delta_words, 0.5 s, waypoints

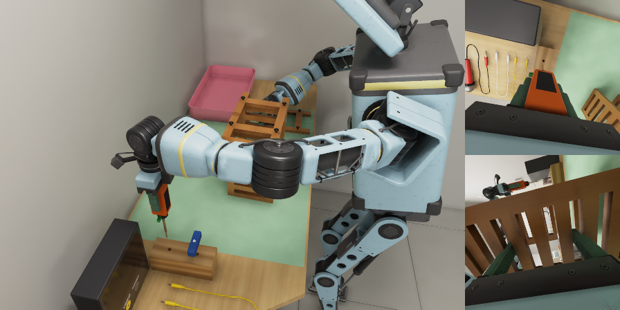R 107 822 1109, -27 0 -96, 0 100 1, 102. L -189 707 670, 1 100 -1, 22 1 98, 42. Base. Camera 992, 0 64 77, 100 0 0

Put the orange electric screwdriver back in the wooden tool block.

R right 0 tipaway 0 close 36 L down 49 away 1 tipaway 0 close 10 B500500500
